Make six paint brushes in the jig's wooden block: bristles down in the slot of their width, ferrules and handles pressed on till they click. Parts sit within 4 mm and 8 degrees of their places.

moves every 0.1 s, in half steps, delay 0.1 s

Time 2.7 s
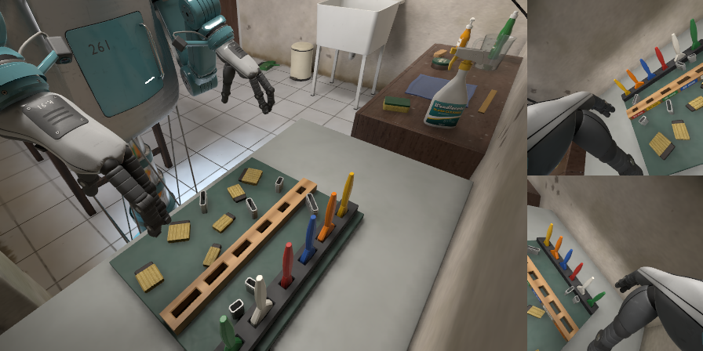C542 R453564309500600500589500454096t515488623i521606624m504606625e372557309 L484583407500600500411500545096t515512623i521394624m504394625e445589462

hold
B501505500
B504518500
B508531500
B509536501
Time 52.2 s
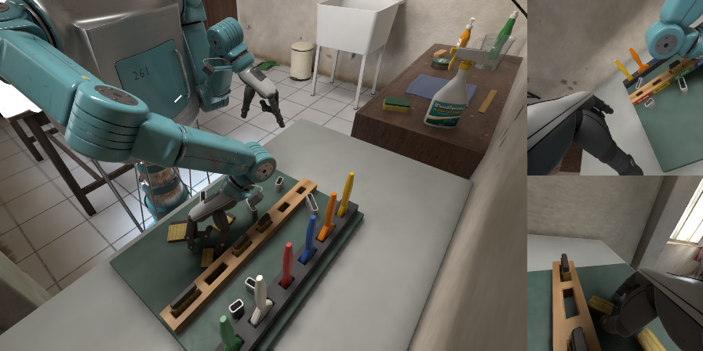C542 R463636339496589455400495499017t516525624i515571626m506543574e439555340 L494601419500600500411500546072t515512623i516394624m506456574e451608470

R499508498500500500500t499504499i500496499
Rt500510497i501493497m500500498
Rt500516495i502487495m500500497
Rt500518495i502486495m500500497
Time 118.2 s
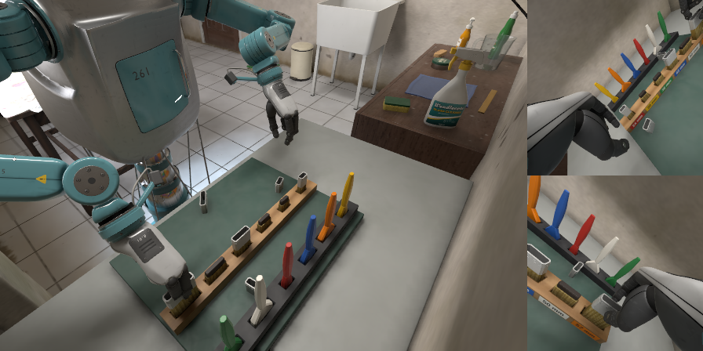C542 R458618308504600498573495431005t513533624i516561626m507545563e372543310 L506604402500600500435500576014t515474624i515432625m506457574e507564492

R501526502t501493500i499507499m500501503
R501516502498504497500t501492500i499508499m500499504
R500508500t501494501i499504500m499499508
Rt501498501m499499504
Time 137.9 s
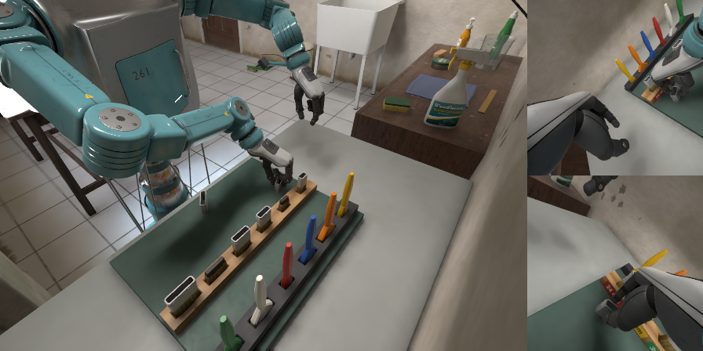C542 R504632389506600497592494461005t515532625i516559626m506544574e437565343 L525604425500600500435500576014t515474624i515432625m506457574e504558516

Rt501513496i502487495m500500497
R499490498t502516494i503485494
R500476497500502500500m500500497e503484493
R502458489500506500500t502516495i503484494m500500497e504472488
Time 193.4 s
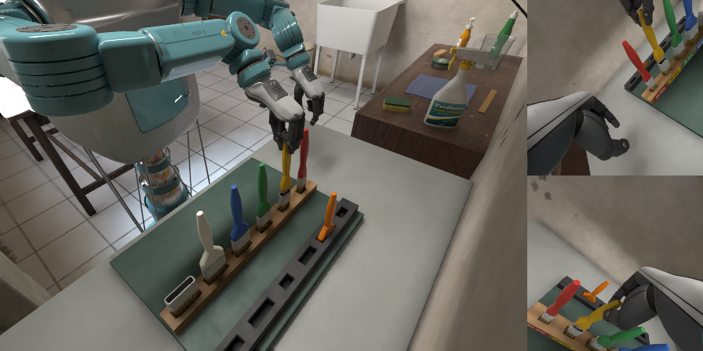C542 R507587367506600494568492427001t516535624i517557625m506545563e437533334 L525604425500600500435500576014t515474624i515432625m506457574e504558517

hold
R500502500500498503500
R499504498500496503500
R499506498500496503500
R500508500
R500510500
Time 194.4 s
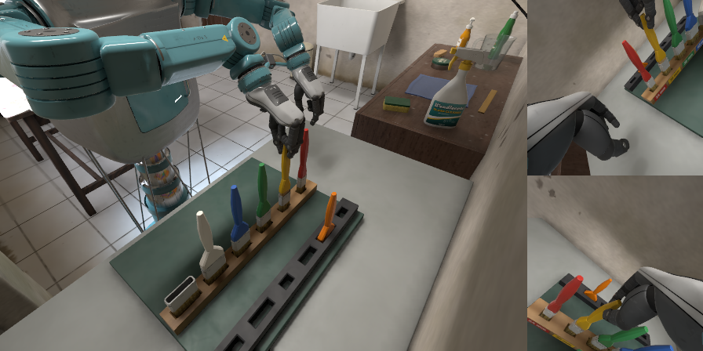C542 R506590366504600494570493429001t517535624i516557625m506545563e437534334 L525605425500600500435500576014t515474624i515432625m506457574e504558516

hold
R500512500t502519493i503482493m500500501
R500524500t504530486i506471485
R500534500t505537480i508465479
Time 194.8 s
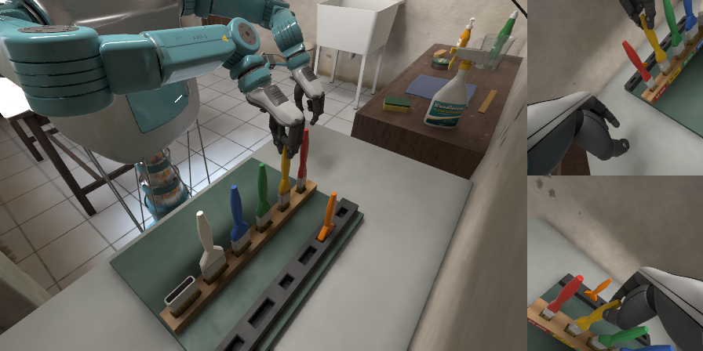C542 R506591367504600494570493429001t517535624i516557625m506545563e437535334 L525604425500600500435500576014t515474624i515432625m506457574e504558517

R500536500i508465479
R497536500i508464479
R497532500t503535481i508463478m500500499
R497514500
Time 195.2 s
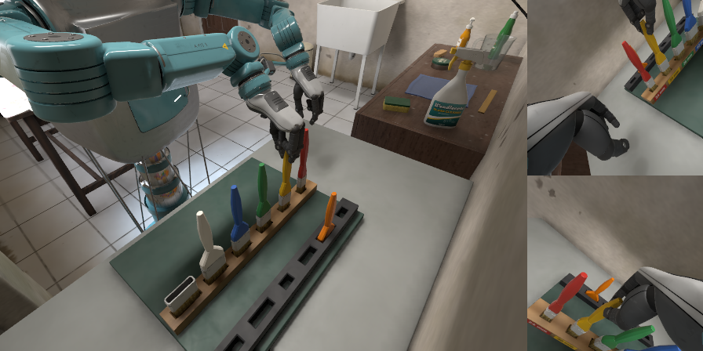C542 R507593367506600493570491429000t517538623i516558625m507545563e437536334 L525604425500600500435500576014t515474624i515432625m506457574e504558517

R494496499
R497482500
R500470500e496476498
R498474501
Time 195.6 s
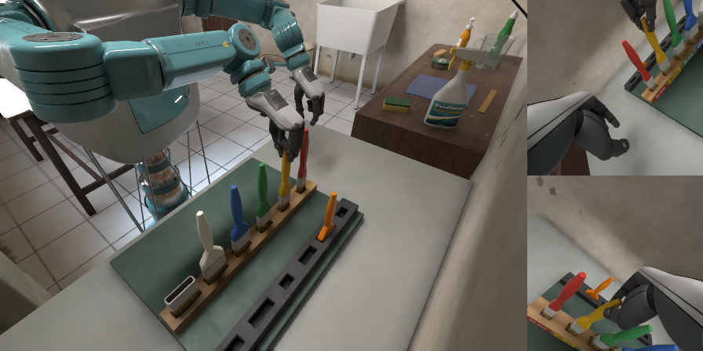C542 R507590367504600494570493429000t517537623i516558625m507545562e437534334 L525605424500600500435500576014t515474624i515432625m506457574e504558516

hold
hold
R502500499
R500502500500498500500
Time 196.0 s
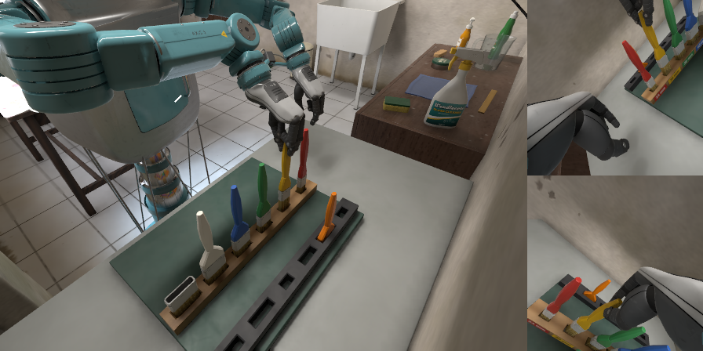C542 R506588367504600494570493429000t517537623i516558625m507545562e437533334 L525604425500600500435500576014t515474624i515432625m506457574e504558516

R498510501500492500500
R498520501500484497500t503527487i506470485
R498520501500484497500t501510497i502489497
R498516501500490500500t500499500i500501500
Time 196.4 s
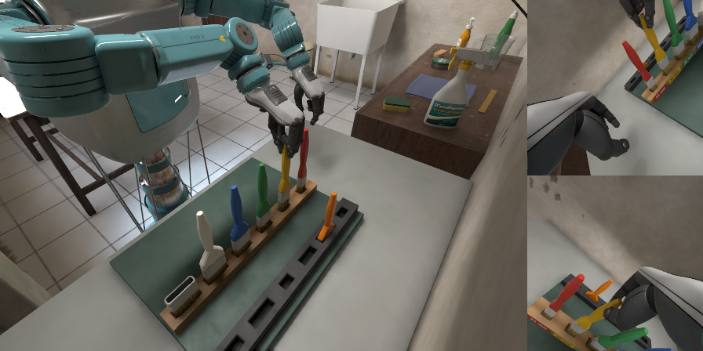C542 R506591367506600494575492434000t517537623i516558626m507545562e435534332 L525604425500600500435500576014t515474624i515432625m506457574e504558516

R500508500500494500500t500499500
Rt500499499i500501499
R499500498500500500500t500498499i500501499
Rt500495500i500505500m500500502
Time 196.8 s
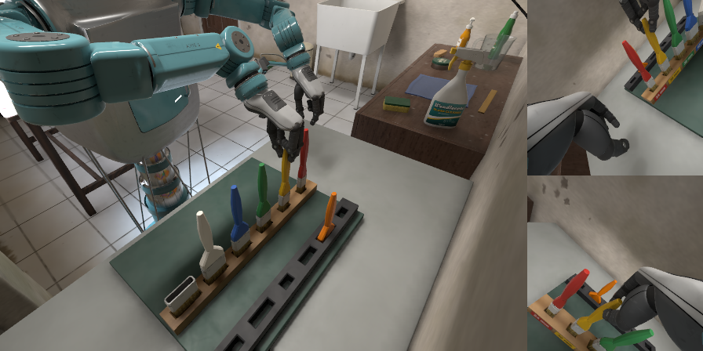C542 R506592367506600494578492437004t517534623i516561626m507545562e435535331 L525604425500600500435500576014t515474624i515432625m506457574e504558517

Rt499493501i499506500
Rt499495501i499504500m500499507
Rt499497501m500497506
R500494500m500499507
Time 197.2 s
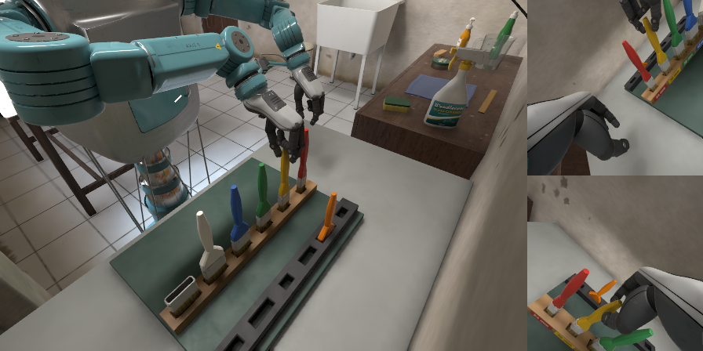C542 R506592367506600494577492437012t516528624i515566625m507544567e435535331 L525604425500600500435500576014t515474624i515432625m506457574e504558517

R500484500m500500505
R500472500
R500462500m500500502
R511456492
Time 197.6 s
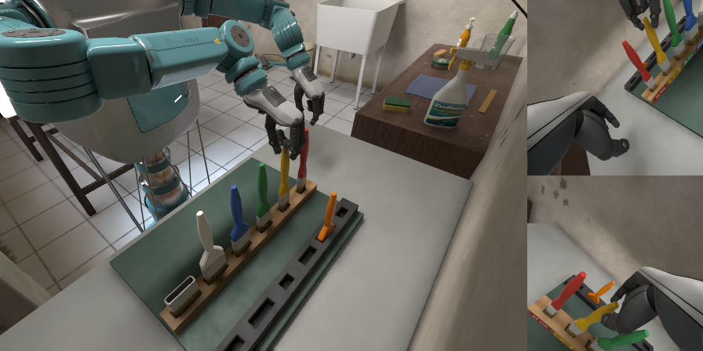C542 R506588367506600494577492437012t516528624i515566625m507543573e434532331 L525604425500600500435500576014t515474624i515432625m506457574e504558516

R528454478500502500500t499499500i500501500
R547480460e503486505
R564520448500502500500t500499500m499501501
R571550441500504500500
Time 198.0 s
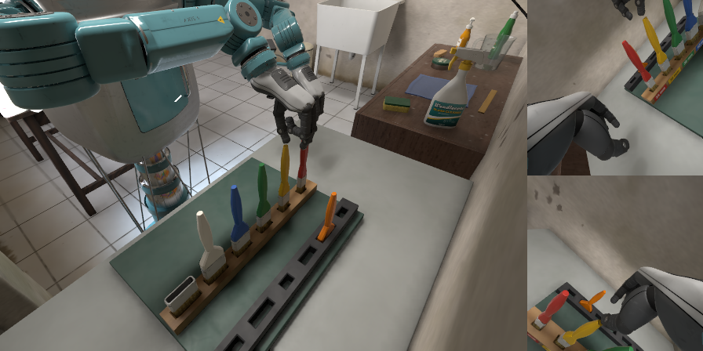C542 R513582361506600494577492436013t515527624i515567625m507543574e435531333 L525605425500600500435500576014t515474624i515432625m506457574e504558516

R571562441500504497500
R558560450
R541552464499502498500
R524536478
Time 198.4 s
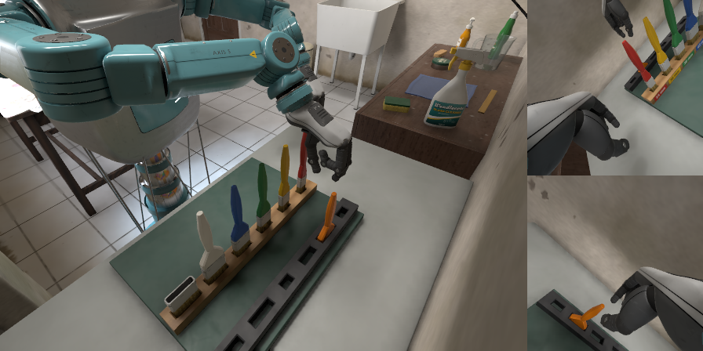C542 R527594350506600495575492435014t515527624i515567625m506544574e440539337 L525604425500600500435500576014t515474624i515432625m506457574e504558516

R511516492
hold
hold
hold
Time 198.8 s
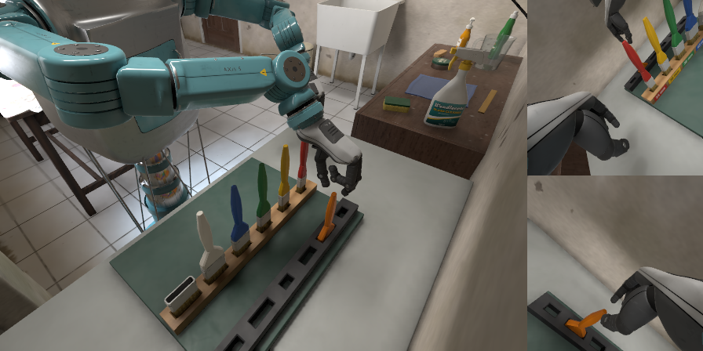C542 R529597348506600494575491434014t515527624i515567625m506544574e440540338 L525604425500600500435500576014t515474624i515432625m506457574e504558516

hold
R500522500502502499500
R499544498e503516505
R500550500
R502542499500502500500t500503500i500497500
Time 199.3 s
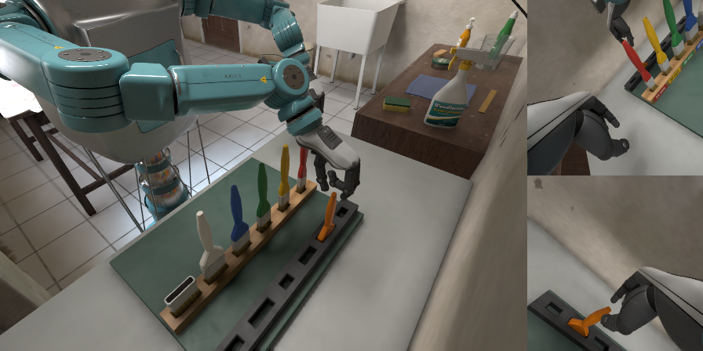C542 R529603348507600495574491433014t515527624i515567625m506544574e441543339 L525604425500600500435500576014t515474624i515432625m506457574e504558517

R500526500t500505500i500495500
R499512498i500495500
R499504498t500504500i500495500
Rt500504500i501495500
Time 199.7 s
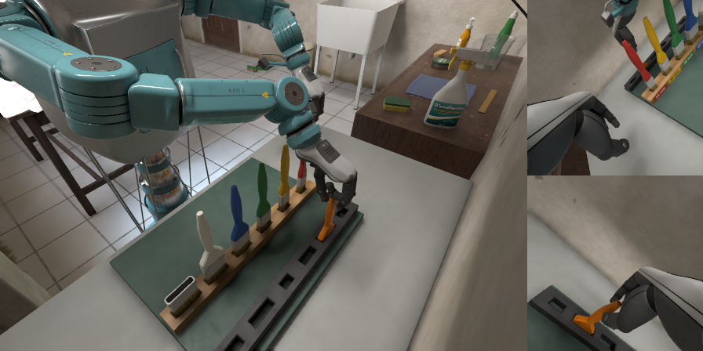C542 R529607348507600495574492433008t515531624i515563625m506544574e441545340 L525604425500600500435500576014t515474624i515432625m506457574e504558516

Rt500504500i501495500
Rt500504500i501495500
Rt500501500i500498500
Rt500506498i500493497m500500499
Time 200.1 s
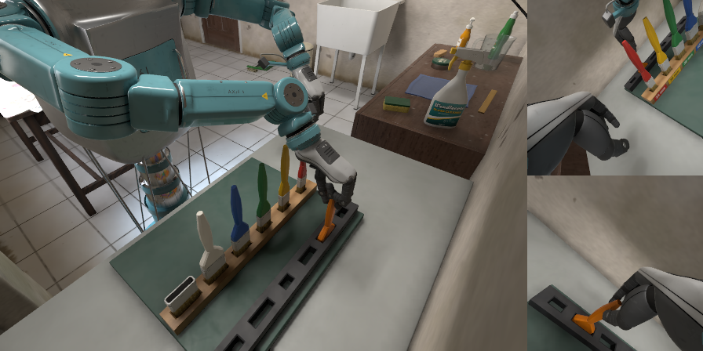C542 R529607348507600495574492433003t515534625i516559626m506544574e441545340 L525604425500600500435500576014t515474624i515432625m506457574e504558516

R500498500t501512496i502488495m501500497
R500490500t501515494i502485494
R501478502m500500497
R500468500t501515495m500500497
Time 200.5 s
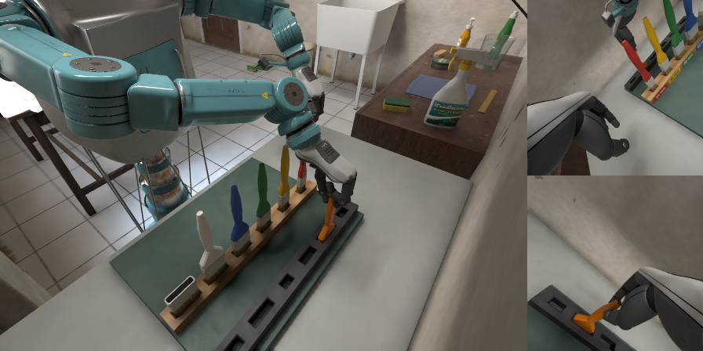C542 R529606348507600495574492433001t515535624i516557625m507544572e441544339 L525604425500600500435500576014t515474624i515432625m506457574e504558516

R498460497m500500497
R490448485m500500497
R478442469
R458454446m500500497e452468448
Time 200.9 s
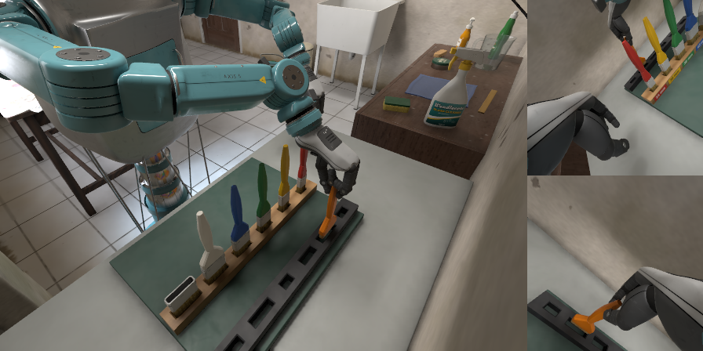C542 R528597346507600495574491433001t515535624i516557625m506544568e438539335 L525604425500600500435500576014t515474624i515432625m506457574e504558517

R438470429e437474437
R426482425e423484434
R421484428m500500497e416488439
R415482435e413488446
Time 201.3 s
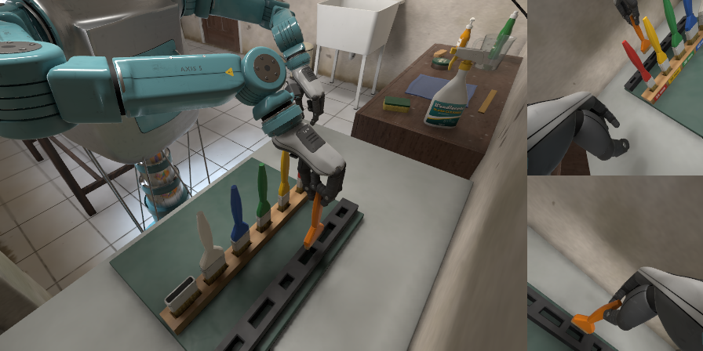C542 R515590331507600495574491433001t515535624i516557625m507544566e422535322 L525604424500600500435500576014t515474624i515432625m506457574e504558517

R410484441e404490450
R406482449
R402484454
R401484459
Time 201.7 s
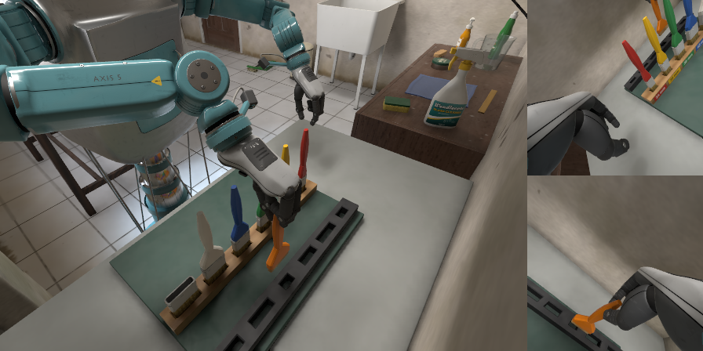C542 R495587319507600495574491433001t515535624i516557625m507544564e401534312 L525605425500600500435500576014t515474624i515432625m506457574e504558517

R400484465
R399484470
R397488474
R406496480
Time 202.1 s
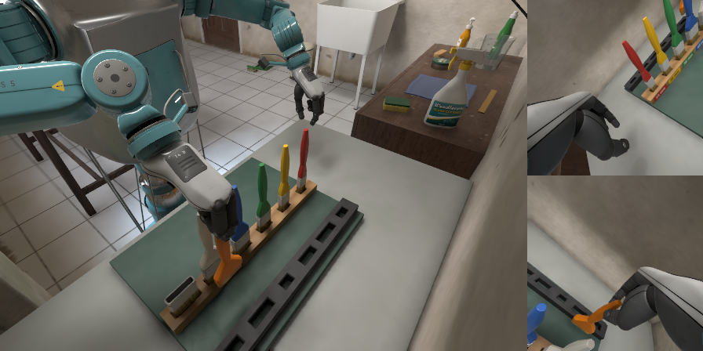C542 R473583311507600494574491433001t515535624i516557625m507544564e378534309 L525604425500600500435500576014t515474624i515432625m506457574e504558517

R422506486
R448518492
R471524496
R489518498
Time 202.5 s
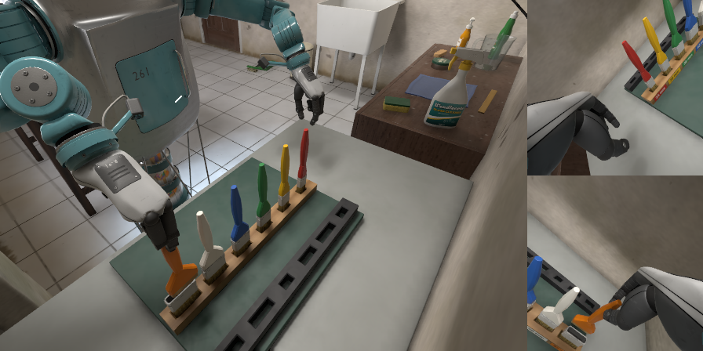C542 R459585309507600495574491433001t515535624i516557625m507544564e365537311 L525604425500600500435500576014t515474624i515432625m506457574e504558517

R497506500
R500500500
hold
hold
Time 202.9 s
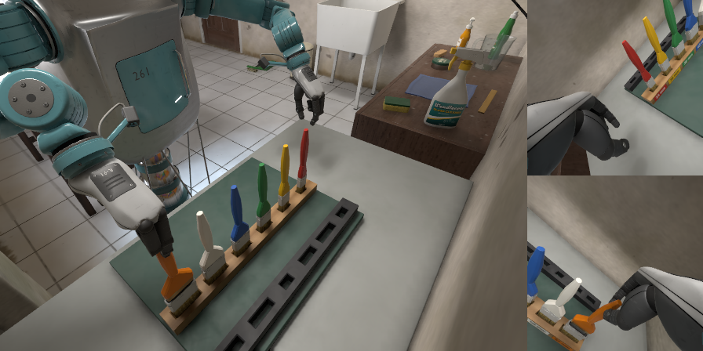C542 R458587308507600495574492433001t515535624i516557625m507544564e365537311 L525604425500600500435500576014t515474624i515432625m506457574e504558516

R500502500501502502500
R497506500502504503500
R497508500
R498510501
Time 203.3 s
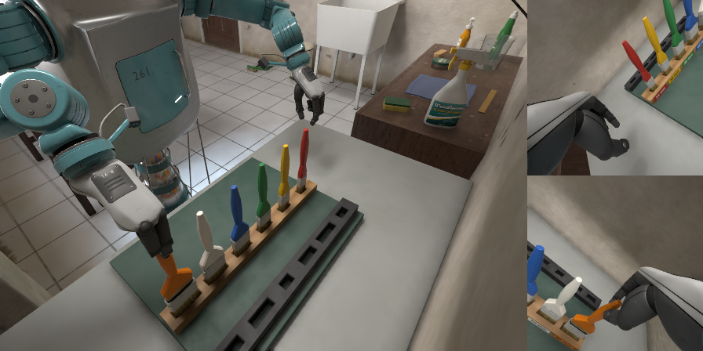C542 R457588308505600496573493432001t515535624i516557625m507544564e365537311 L525604425500600500435500576014t515474624i515432625m506457574e504558516

R500510500
R500510500
R500506500
hold
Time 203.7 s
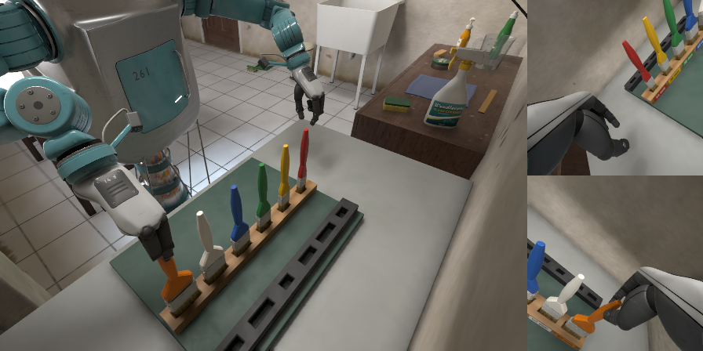C542 R457590308505600496573493431001t515535624i516557625m507544564e365537311 L525604425500600500435500576014t515474624i515432625m506457574e504558516

hold
R500512500t502519493i503482493
R500524500t504530486i506471485
R500532500t506537480i508465479
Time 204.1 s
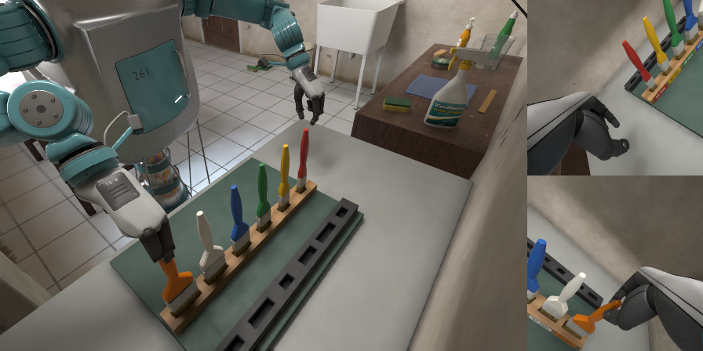C542 R458592308505600495573493432000t515536624i516557625m507544564e366538311 L525604425500600500435500576014t515474624i515432625m506457574e504558516

R500536500i508465479
R497538500i508464479m500501499
R496532501t505535481i508463478
R494516502
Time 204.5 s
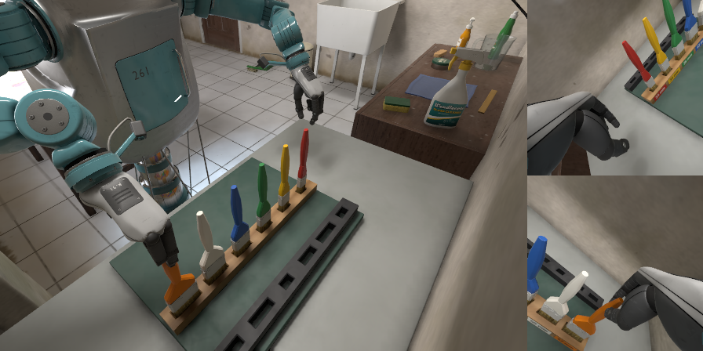C542 R458593308507600494573491432000t515538622i516559625m507545563e366538310 L525604425500600500435500576014t515474624i515432625m506457574e504558517

R493498500e497490500
R497482500
R500470500
R498476501
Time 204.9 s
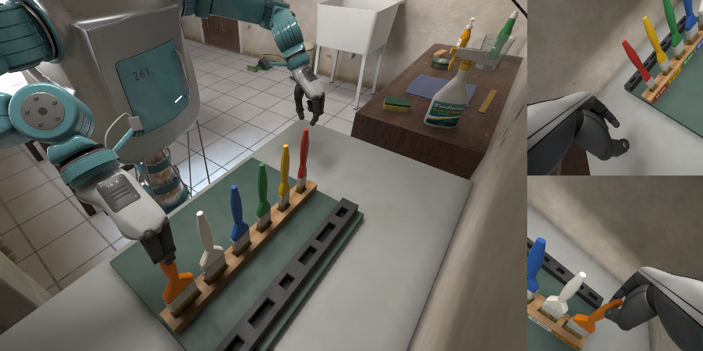C542 R458589308505600496573493432000t515538623i516558625m507545563e366536311 L525605424500600500435500576014t515474624i515432625m506457574e504558516

hold
R500498500
hold
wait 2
R500510500499500498500
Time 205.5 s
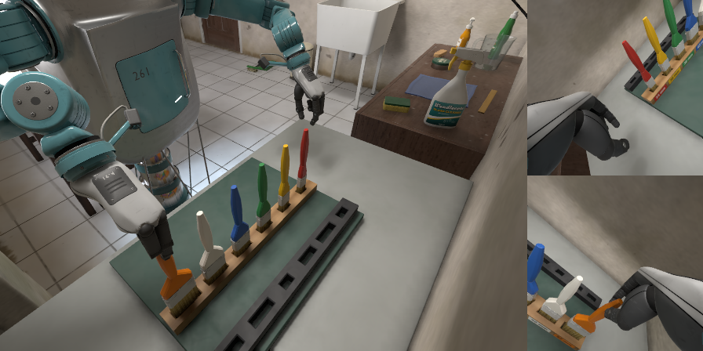C542 R457588308505600495573493431000t515538623i516558625m507545563e365536311 L525604425500600500435500576014t515474624i515432625m506457574e504558517

R500520503t504527487i506470485
R498520501499500498500t501510497i502489497
R498514501t500499500i500501500
R500508500t500499500i500501500
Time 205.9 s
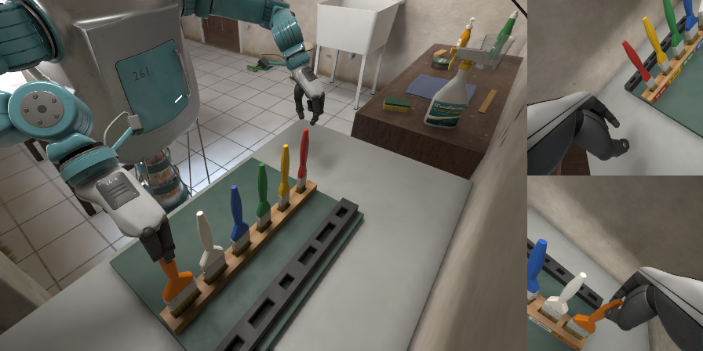C542 R457591309506600495572492432001t515537623i516559626m507545563e365537311 L525604425500600500435500576014t515474624i515432625m506457574e504558517

Rt500499499i499501499
R500500500t500498499i499501499
Rt501494500i500505499m500500502
Rt501493501i500506500m500501504
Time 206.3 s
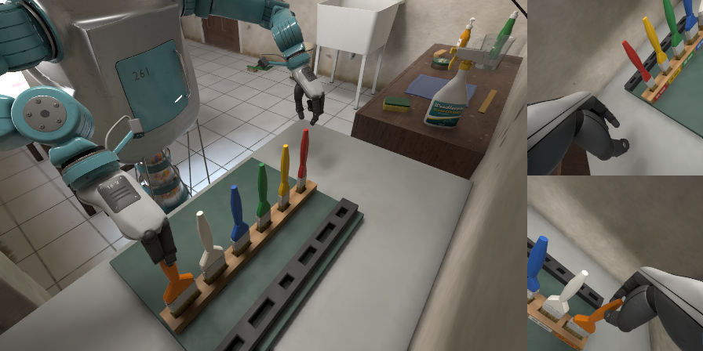C542 R457592309506600495572492432004t514534623i515562625m507545563e365537311 L525604425500600500435500576014t515474624i515432625m506457574e504558516

R500496500i500504500m500499505 Lt500505501i500496500
R502488499t500497501m500498507 Lt500510501i500490500
R502476499i500499500m500499504 Lt500515500i500485500
R502466499m499501503 Lt500517500i500483500
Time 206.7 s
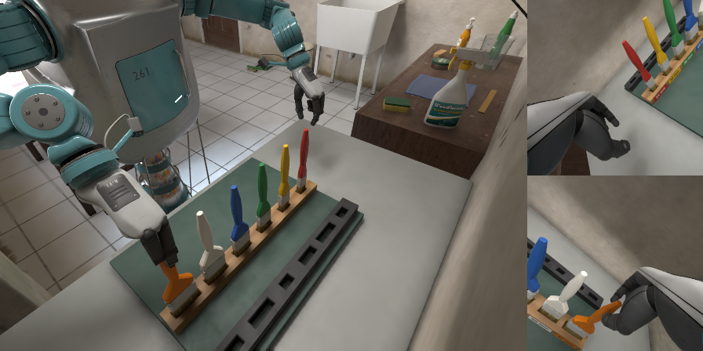C542 R457590309506600495572492432012t515528624i515567625m507544569e365537311 L525604425500600500435500576024t515480625i515426626m506456574e504558516

R496458498t500495500i500505500m500500502 Lt500519500i500482500
R485442496498494501500t500489500i500511500m500500502 Lt500519500i500482500
R469434495500488503500t500484500i499515500m500500502 Lt500518498i500483498
R445440492501480502500t500482500i499517500m500500502 Lt500512498
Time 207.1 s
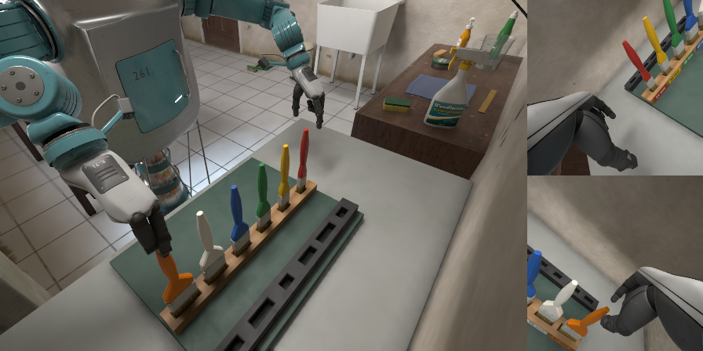C542 R455580308506600494574492434023t515521624i515574625m506544572e361535312 L525604425500600500435500576059t515503625i515402626m506456574e504558516

R433452488502474503500t500482500i500517500m500499502
R440466488502476503500t500482500i500518500
R458478493501482502500t500482499i500517499
R481490497t500486499i500512498
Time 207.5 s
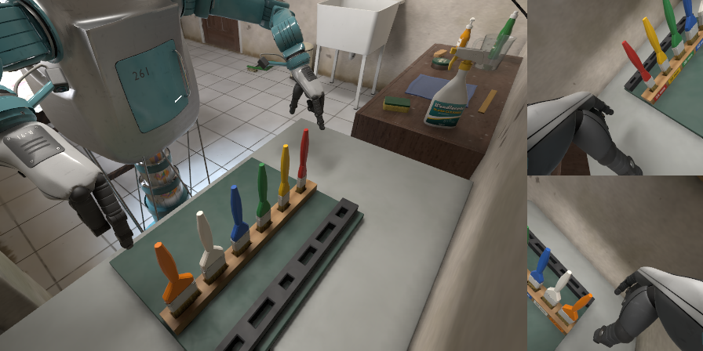C542 R443570306505600496584494447057t515498624i515597626m506543574e347537317 L525604425500600500435500576070t515512623i515397625m506456574e504558517

hold
hold
hold
hold
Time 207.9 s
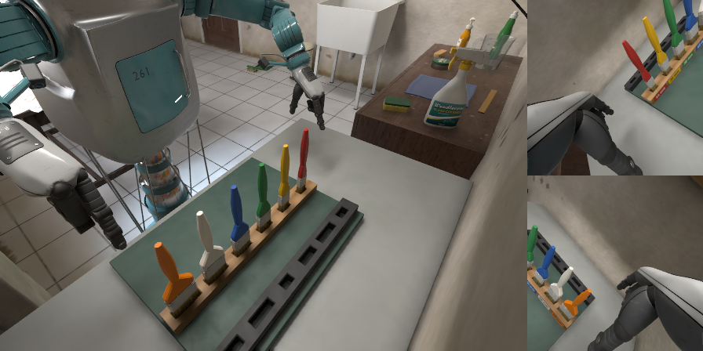C542 R442570305505600497586494449071t515488623i515605624m506543574e346538317 L525604425500600500435500576071t515512623i515397625m506456574e504558517

hold
hold
hold
hold
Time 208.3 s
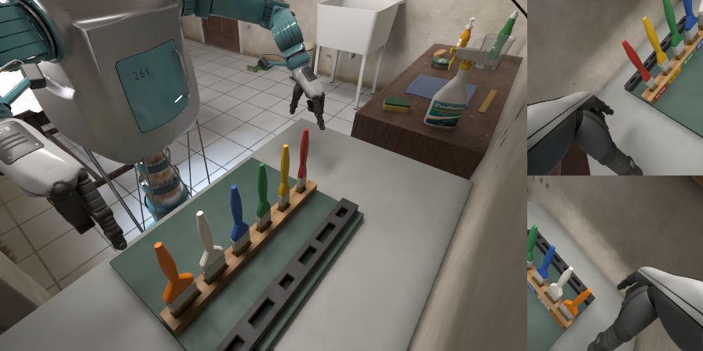C542 R442570305505600497586494449072t515488623i515605624m506543574e346538317 L525604425500600500435500576071t515512623i515397625m506456574e504558516

hold
hold
hold
hold
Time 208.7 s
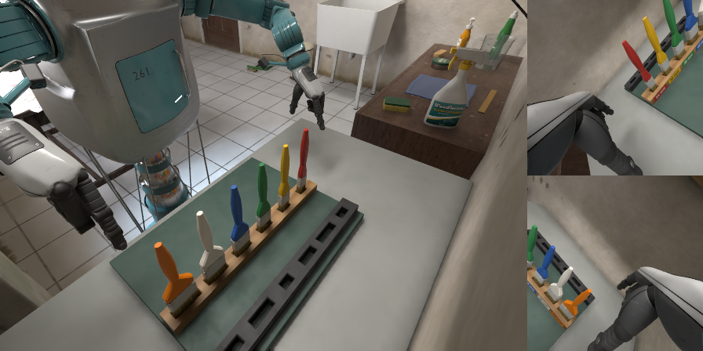C542 R442570305505600497586494449072t515488623i515605624m506543574e346538317 L525604425500600500435500576071t515512623i515397625m506456574e504558516

done
